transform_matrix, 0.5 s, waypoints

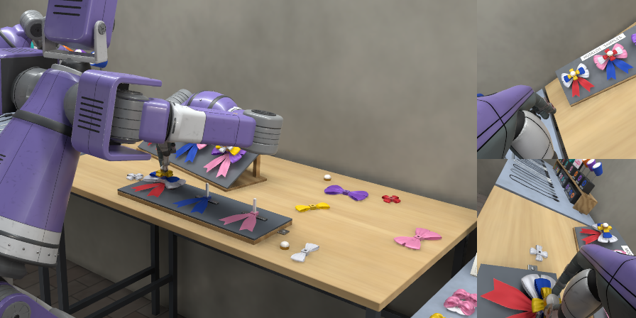R 424 37 80, 0 0 -100, 51 86 0, 6, tips 16 32 124, 16 62 126, 7 44 67, -10 41 60. L 388 381 249, 0 0 -100, -100 0 0, 96, tips 15 12 123, 21 -106 124, 4 -106 125, -13 -107 122. Base. Camera -835 -1191 690, 75 58 -32, 62 -79 3
right matrix: -0.859 0.512 -0.001 0.424 0.512 0.859 0.000 0.037 0.001 0.000 -1.000 0.080; gripper: 0.006; thumb: 0.016 0.032 0.124; index: 0.016 0.062 0.126; middle: 0.007 0.044 0.067; ring: -0.010 0.041 0.060
left matrix: 0.000 -1.000 0.000 0.388 -1.000 0.000 0.000 0.381 0.000 0.000 -1.000 0.249; gripper: 0.096; thumb: 0.015 0.012 0.123; index: 0.021 -0.106 0.124; middle: 0.004 -0.106 0.125; ring: -0.013 -0.107 0.122
base: 0.000 0.000 0.000

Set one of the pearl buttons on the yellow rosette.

right matrix: -0.859 0.512 -0.001 0.424 0.512 0.859 0.001 0.038 0.001 0.000 -1.000 0.080; gripper: 0.008; thumb: 0.016 0.030 0.124; index: 0.016 0.064 0.126
